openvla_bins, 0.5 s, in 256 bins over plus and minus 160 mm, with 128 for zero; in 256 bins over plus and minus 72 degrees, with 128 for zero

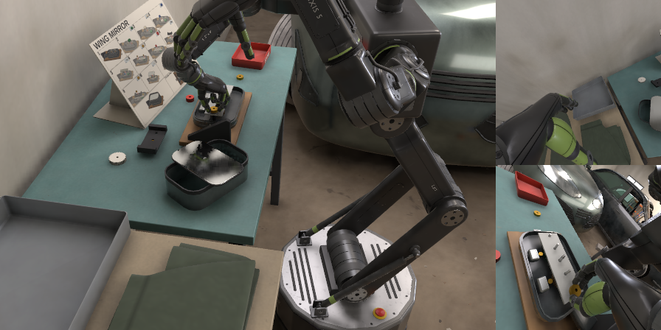R -108 -176 1624, 0 78 63, 90 -28 34, 17, tips 16 34 124, 24 66 125, 6 65 125, -9 40 59, -21 40 53. L -56 -195 928, -1 77 64, 100 -4 6, 96, tips 15 12 123, 21 -106 124, 4 -106 125, -13 -107 122, -28 -104 102. Base. Camera 1791, 1 -77 -63

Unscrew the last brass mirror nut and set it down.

130 128 128 128 46 61 5 128 128 128 128 128 128 128 128 128 127 129 127 128 129 127 128 128 128 128 128 128 255 128 128 128 128 128 128 128 128 128 128 128 128 128 128 128 128 128 128
